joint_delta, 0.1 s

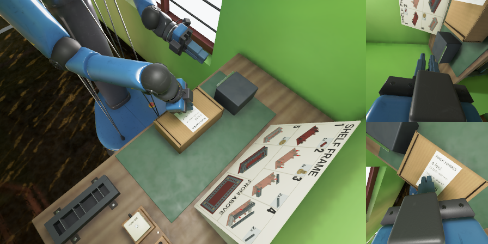R joints -21 18 89 19 -90 -18, 542 35 107, 14 40 -91, 67 -71 -21, 2. L joints -24 -27 121 -61 -39 -29, 464 180 175, 95 18 -25, -26 1 -97, 12. Torso joints 772. Base. Camera 786 -231 730, -31 31 -90, 69 72 1

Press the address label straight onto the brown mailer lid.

R492474530498498508504 L501501499501500499500 B500500500
